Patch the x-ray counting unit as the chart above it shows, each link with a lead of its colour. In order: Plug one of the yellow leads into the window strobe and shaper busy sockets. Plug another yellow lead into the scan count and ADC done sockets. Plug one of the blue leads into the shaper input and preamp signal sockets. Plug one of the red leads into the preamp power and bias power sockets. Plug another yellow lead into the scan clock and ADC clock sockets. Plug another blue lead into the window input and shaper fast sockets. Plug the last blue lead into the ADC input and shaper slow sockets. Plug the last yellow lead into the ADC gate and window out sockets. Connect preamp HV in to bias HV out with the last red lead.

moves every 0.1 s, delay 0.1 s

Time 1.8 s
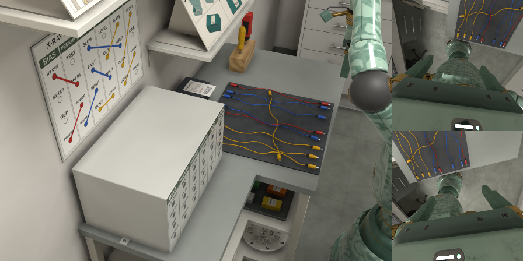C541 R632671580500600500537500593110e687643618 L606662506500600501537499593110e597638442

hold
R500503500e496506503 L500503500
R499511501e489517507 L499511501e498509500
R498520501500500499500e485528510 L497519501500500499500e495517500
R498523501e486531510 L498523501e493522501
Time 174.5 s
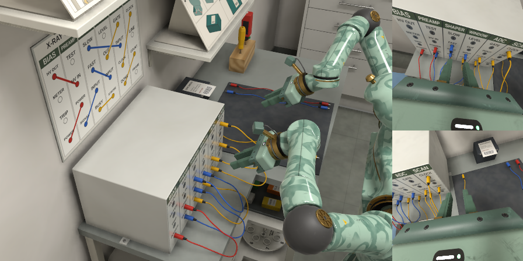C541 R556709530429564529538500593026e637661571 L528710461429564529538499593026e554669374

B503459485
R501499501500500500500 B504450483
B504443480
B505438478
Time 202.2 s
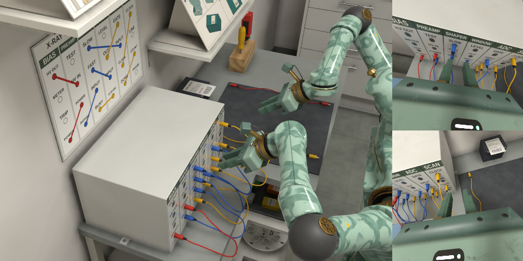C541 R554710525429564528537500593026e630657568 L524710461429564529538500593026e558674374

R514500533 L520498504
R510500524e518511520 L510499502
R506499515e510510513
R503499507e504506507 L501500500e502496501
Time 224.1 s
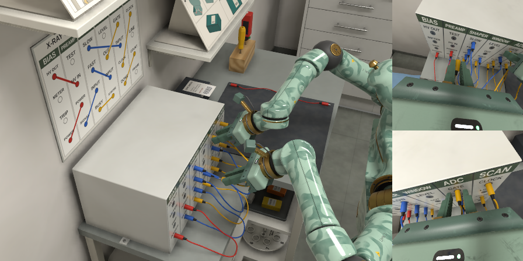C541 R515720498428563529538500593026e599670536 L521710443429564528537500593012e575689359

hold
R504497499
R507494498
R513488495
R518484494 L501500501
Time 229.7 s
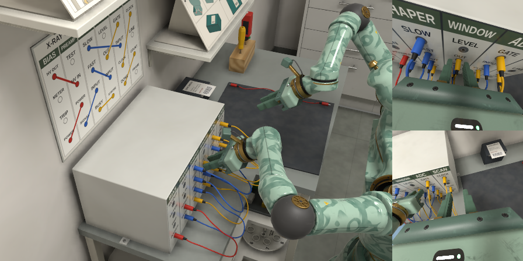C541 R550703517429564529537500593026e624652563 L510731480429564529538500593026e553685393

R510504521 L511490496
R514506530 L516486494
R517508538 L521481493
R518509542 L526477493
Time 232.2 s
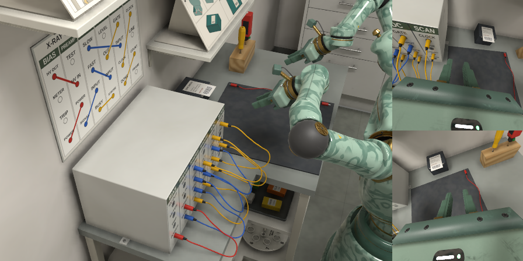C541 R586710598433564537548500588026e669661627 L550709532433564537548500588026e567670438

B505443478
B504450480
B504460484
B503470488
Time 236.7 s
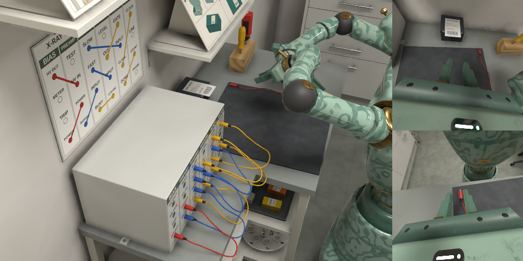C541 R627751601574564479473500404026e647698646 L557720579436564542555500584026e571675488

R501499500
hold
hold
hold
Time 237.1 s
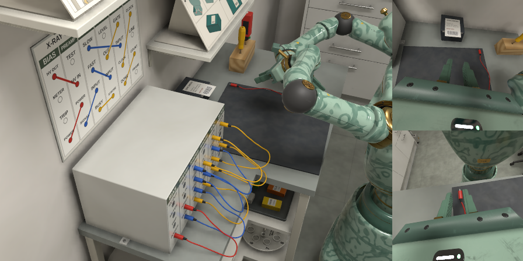C541 R627751600574564479472500404026e647698646 L557720579436564542555500584026e571675488

R503503499
R505508498500502501500
R509515496500504500500
R511520496500505500500
R509520496500504500500
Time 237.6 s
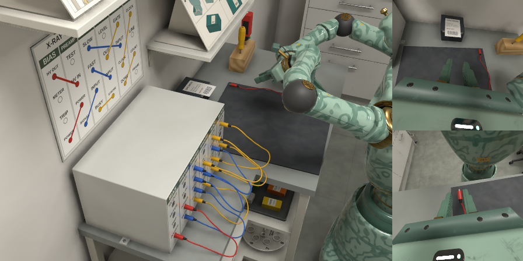C541 R629754600573564477470500405026e648701648 L557720579436564542555500584026e571675488

R506518497500503500500
R503513498
R502508500
R500504500
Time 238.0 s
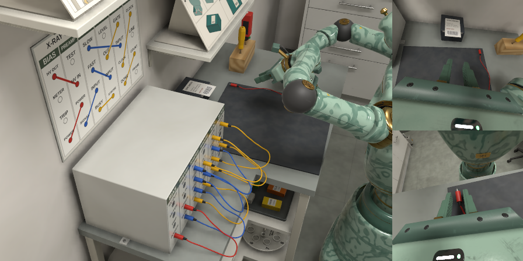C541 R631762598572564474466500406026e650708651 L557720579436564542555500584026e571675488

R500501500
hold
R501500500500500501474
hold
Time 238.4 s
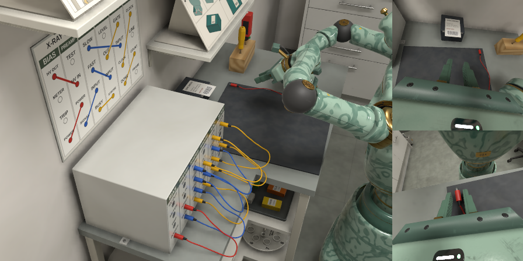C541 R631763598572564474466500406026e650708651 L557720579436564542555500584026e571675488

hold
hold
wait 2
R500497500
R500493500500499501500
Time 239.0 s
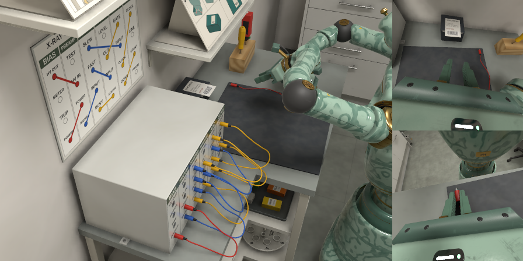C541 R631763598572564474466500406012e650708651 L557720579436564542555500584026e571675488

R500488500502496504500
R499486501503493508500 L501499500
R498487502504489515500 L500501504
R497490502504485520500 L498504511
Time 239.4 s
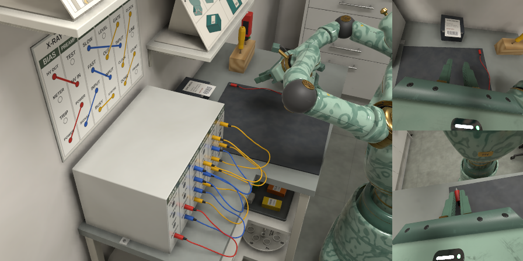C541 R631758599566573483475500403012e651702651 L557720579436564542555500584026e571675489

R495493503504481524500 L495509522
R494495504503480526500 L493513531
R494495504501480528500 L491517540
R494496504499480528500e519492515 L491519545
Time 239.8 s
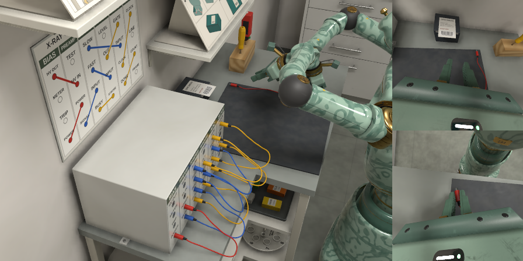C541 R629756600541591499499500400012e653695652 L554724589436565542554500584026e570676497

R493496504497479527500e522498518 L490520547
R493495503495480526500 L490520548
R493495503493482524500 L490520547501500501500
R495496502493484521500 L491521545501498501500
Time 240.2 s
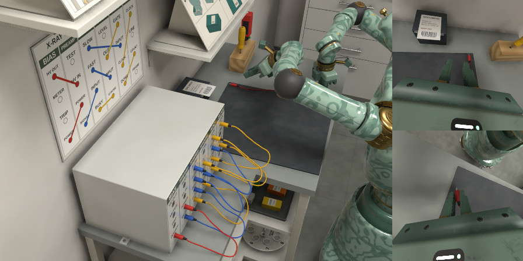C541 R625754602500600500531500405012e665694662 L549734611436565541554500584026e571684520

R496497502495488515500 L492524540501495501500
R498498501496493509500 L493527534501493501500
R499499500498496504500 L494526526501491501500e519514539
L496524519501489501500
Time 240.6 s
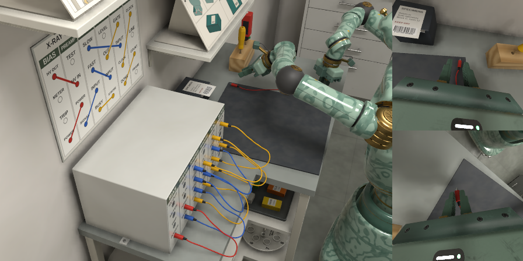C541 R624753602485599493543500410012e672697666 L545746626432565534545500589026e577692537

L498516512501491500500
L499511507500494500500
L499505503
hold
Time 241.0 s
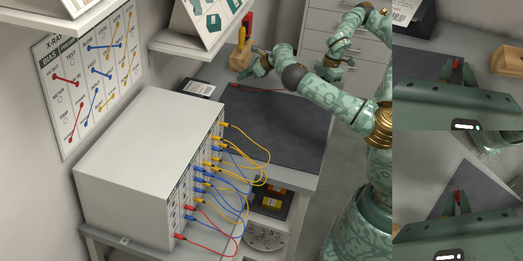C541 R624753602485599493544500410012e672697666 L544751629429564527536500593026e582696545

hold
hold
hold
L499503500500502500500
L496507501500504500500
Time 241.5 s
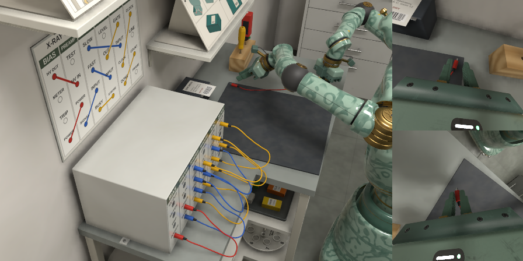C541 R624753602485599493544500410012e672697666 L544752630429564528537500593026e581697545

L493514502500507500500
L491518503500508500500
L493520502500507500500
L496516501500505500500
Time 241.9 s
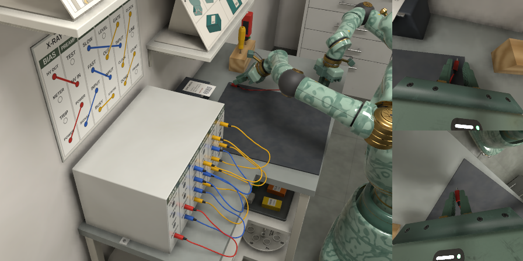C541 R624753602485599493544500410012e672697666 L541759631432564535546500589026e579702543

L498512500
L499507500
L501503500
hold
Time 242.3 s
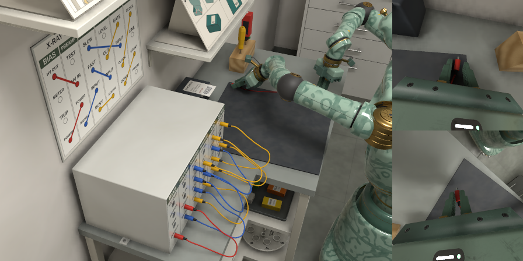C541 R624753602485599493544500410012e672697666 L540762631433564537548500588026e578704543

hold
hold
L500501499500500500474
hold
hold
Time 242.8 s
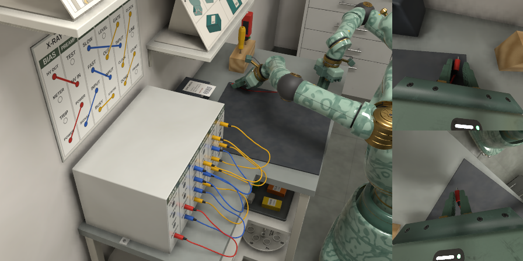C541 R624753602485599493544500410012e672697666 L540762631433564537548500588024e578704542

hold
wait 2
L501495499
L503488498
R500497500500497499500 L505475497
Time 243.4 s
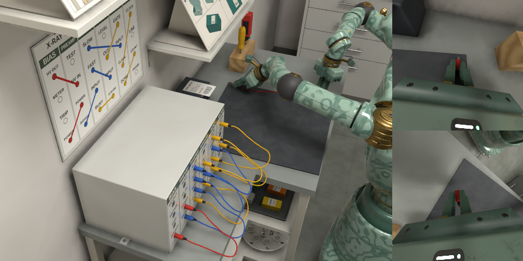C541 R624753602485599493544500410012e672697666 L541761631433564537548500588012e578704542

R500494501501493497500 L507465496
R500490502503487495500 L508454495
R501487504506481492500 L510449494
R504483505508476490500 L510450491
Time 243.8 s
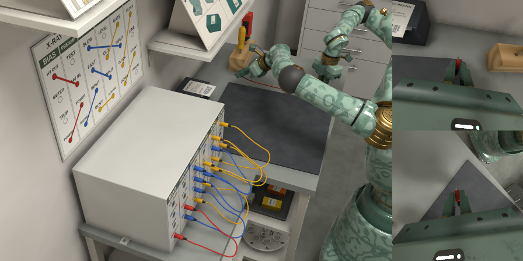C541 R624749603493600495559500419012e670692664 L544743629433564537548500587012e578691539

R507480506509473490500 L510453487
R508479507511471491500 L510461479
R507479507512471491500 L511470472e493479473
R505479507513471492500 L511479465500501499500e491483467
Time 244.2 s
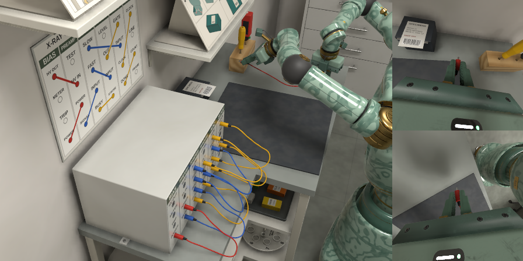C541 R626741607505599510586500449012e667680658 L549727621433564537549500587012e577679530

R502479506514471494500 L511485460
R497479505514471496500 L511488457499501500500
R492479504514471497500 L511488456499501500500
R486479503515471499500 L511488456
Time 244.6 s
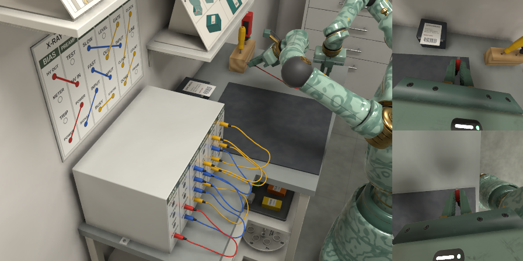C541 R626734609505596529599500483012e666670651 L553721606434564539550500586012e575674518

R480479502515471500500 L511488456500501499500
R475479501514471502500 L511488456
R470479500514471504500 L511488456499501500500
R467479499514471505500 L511488456499501500500
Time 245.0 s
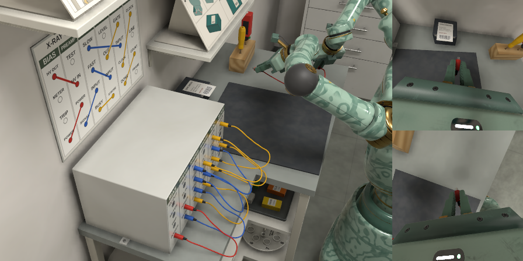C541 R615724610485586548595500530012e665657638 L558716586435564540552500585012e574668496

R464479499513471506500 L511488457499502499500
R463479498512471508500 L510490461
R463480499511471510500 L509491466
R469481499510474510500 L507493476500500500500
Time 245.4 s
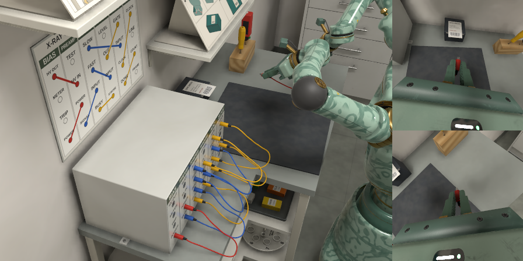C541 R599716609455574550575500566012e667653635 L562711570436564542554500584012e576668479

R476483500508478509500 L504496485
R484488500505484507500 L502498493
R491493500502489504500
R497497500501494502500
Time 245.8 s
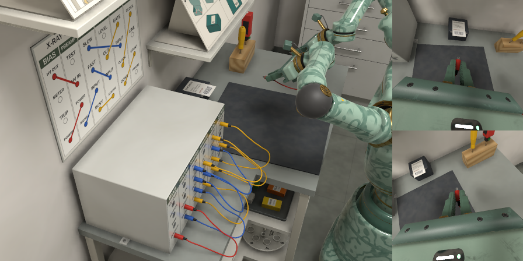C541 R592711609437565543556500583012e670654639 L564710566436564542554500584012e577668475

hold
R500499499
hold
hold
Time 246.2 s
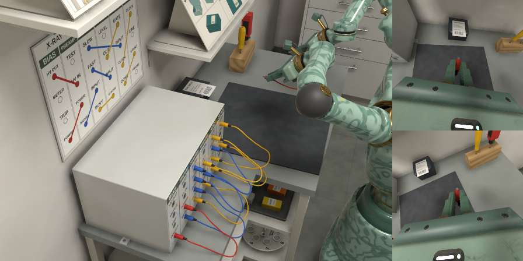C541 R592710609436564542554500584012e670654639 L564710566436564542554500584012e577668475

B500503502
B500510504
B500517507
L499500497 B499524511
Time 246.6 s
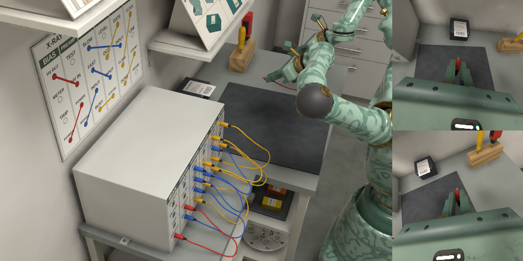C541 R589710605435564541553500585012e667654636 L561710561435564541553500585012e576668471

B499531514
B499537516
B498544519
B498548522
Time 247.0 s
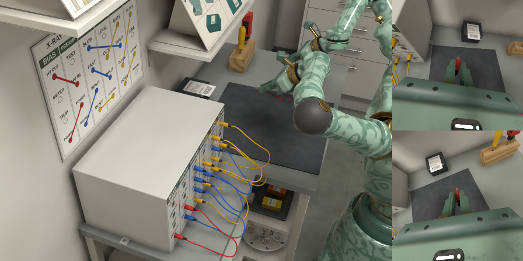C541 R578710587434564538550500587012e655654621 L552710542433564538549500587012e571668452

R501499499 B498553524
B497557526
B497560527
B497562528
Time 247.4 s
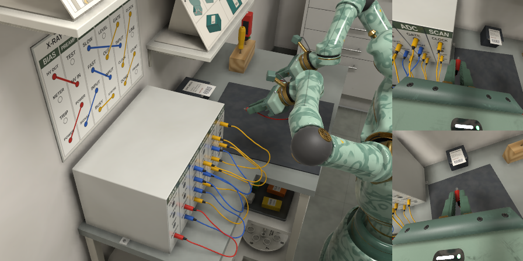C541 R563710558431564533543500590012e637654598 L541710511431564533543500590012e566668423

B497564529
B497564529
B497564528
B497561527
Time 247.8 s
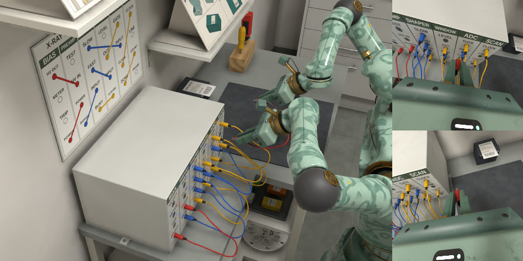C541 R548710523429564527535500593012e618654570 L529710475428564527535500594012e562668389

B498560527
B498556526
B498552523
B498549521
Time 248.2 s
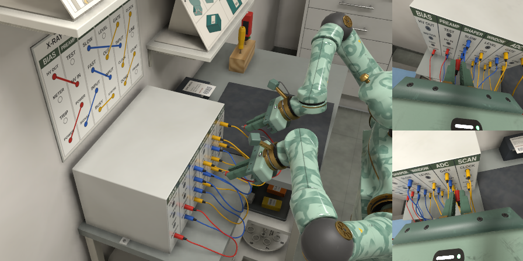C541 R537710491427565522528500596012e604654543 L522711442427564522528500596012e561668358

B498543519
B498537517
B499531514
B500524511
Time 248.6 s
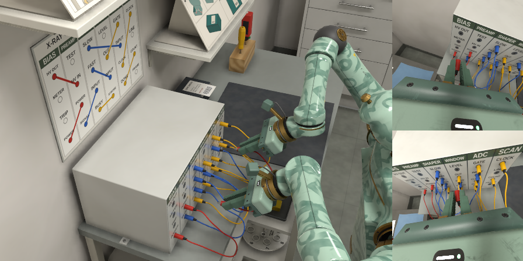C541 R531710469426564518524500597012e595654524 L519710419426564518524500597012e562668338

B500517508
B500510504
hold
hold
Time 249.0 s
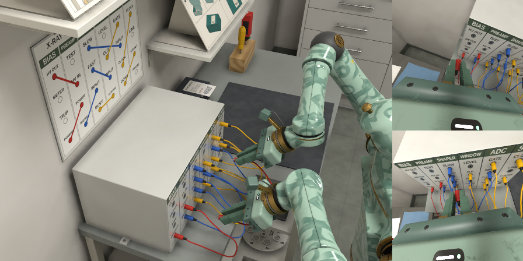C541 R529710463425564517522500597012e593654519 L518710412425564517522500598012e562668332

hold
hold
hold
R498502496500501500500 L496499495500501500500
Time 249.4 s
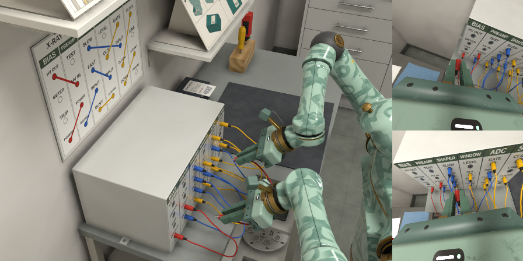C541 R529710463425564517522500598012e593654519 L518710413425564517522500598012e562668332

R494505490500502500500 L490499489500503500500
R488510481500504500500 L481500478500505500500
R483515473500505500500 L473499470500507500500
R478520466500506500500 L469499466500508500500
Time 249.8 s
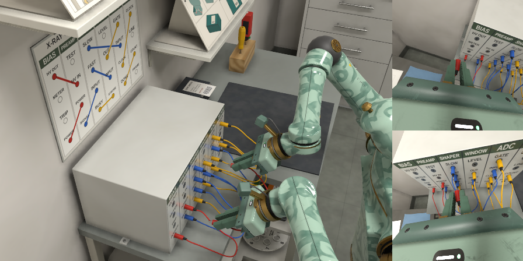C541 R526713458427565520526500596012e589654513 L512710407426564521527500596012e564673326

R475521463500507501500 L470499467500508500500
R474522467500507501500 L477499474500506500500
R475521476499505501500 L486498484500503501500
R476520488499503500500 L494498493500501501500
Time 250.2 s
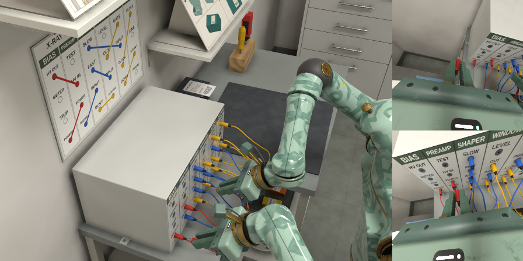C541 R514724443429564529537500593012e578663490 L501710394429564528537500593012e570684314

R477518497
R479516503
R482514506500500501500
R487510506
